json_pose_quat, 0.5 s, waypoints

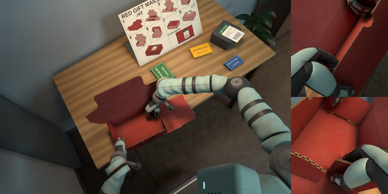R 531 -36 794, -31 -4 -95, 38 91 -16, 0, tips 13 34 103, 17 43 102, 3 45 102. L 469 173 823, 11 1 -99, -93 34 -10, 37, tips 13 -14 105, 18 -64 105, 4 -64 105. Base. Camera 179 91 1811, 42 -13 -90, -51 -85 -12
{"right": {"position": [0.531, -0.036, 0.794], "rotation": [0.148, -0.207, -0.966, 0.050], "gripper": 0.000, "thumb": [0.013, 0.034, 0.103], "index": [0.017, 0.043, 0.102], "middle": [0.003, 0.045, 0.102]}, "left": {"position": [0.469, 0.173, 0.823], "rotation": [0.050, -0.573, 0.818, -0.026], "gripper": 0.037, "thumb": [0.013, -0.014, 0.105], "index": [0.018, -0.064, 0.105], "middle": [0.004, -0.064, 0.105]}, "base": [0.000, 0.000, 0.000]}

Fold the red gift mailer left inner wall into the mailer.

{"right": {"position": [0.528, -0.040, 0.782], "rotation": [0.152, -0.209, -0.964, 0.059], "thumb": [0.018, 0.064, 0.084], "index": [0.016, 0.027, 0.094], "middle": [0.004, 0.036, 0.099]}, "left": {"position": [0.470, 0.181, 0.818], "rotation": [0.060, -0.520, 0.851, -0.044], "gripper": 0.040, "index": [0.018, -0.066, 0.105], "middle": [0.003, -0.068, 0.106]}}
